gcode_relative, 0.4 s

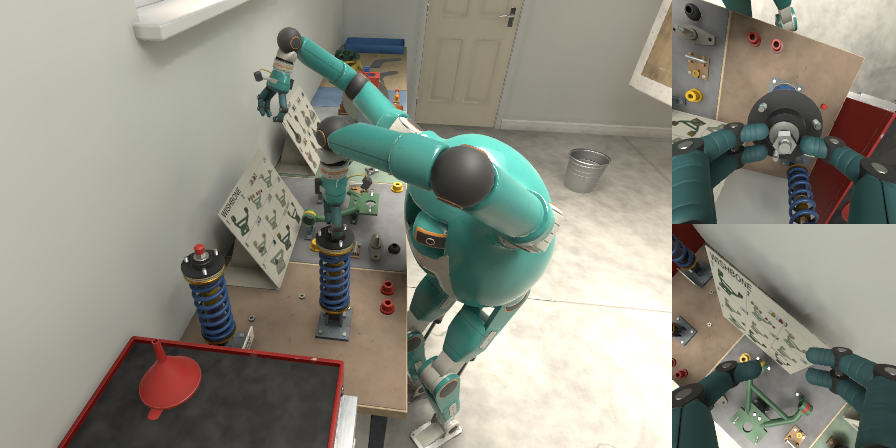R 381 -515 408, 36 7 -93, 17 -98 0, 42, tips 0 -30 129, 12 29 130, -12 29 130. L 402 -14 324, 0 0 -100, 34 94 0, 30, tips 0 24 129, 12 -23 131, -12 -23 131. Base. Camera 741 686 895, -36 -73 -58, -90 44 0

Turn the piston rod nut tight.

T1 G91 G1 X0.0 Y0.0 Z0.0 A0.0 B0.0 C0.0 S42.5
T2 G91 G1 X1.0 Y0.4 Z-0.4 A0.0 B0.0 C0.0 S19.5
T2 M100 (thumb) 0.0 -5.9 0.0
T2 M100 (index) 0.0 6.1 -0.9
T2 M100 (middle) 0.0 5.0 0.1
